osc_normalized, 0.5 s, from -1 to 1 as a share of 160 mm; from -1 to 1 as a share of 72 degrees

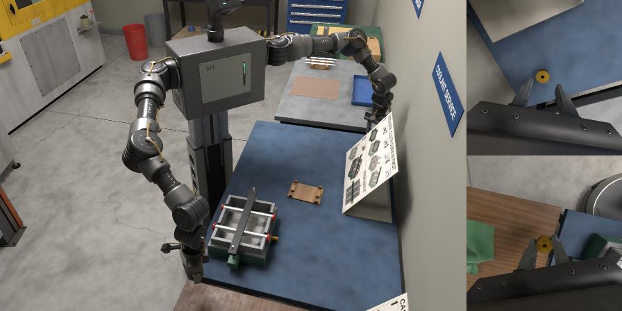R 624 -355 935, 0 0 -100, -95 30 0, 29. L 263 737 914, 0 0 -100, -97 -25 0, 45. Base. Camera 1289 -518 1954, -71 33 -62, 44 90 -3

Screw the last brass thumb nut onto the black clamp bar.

[0.000, 0.000, 0.000, 0.000, 0.000, 0.000, 1.00, 0.028, -0.001, -0.224, 0.000, 0.000, -0.007, 0.17, 0.000, 0.000, 0.000]
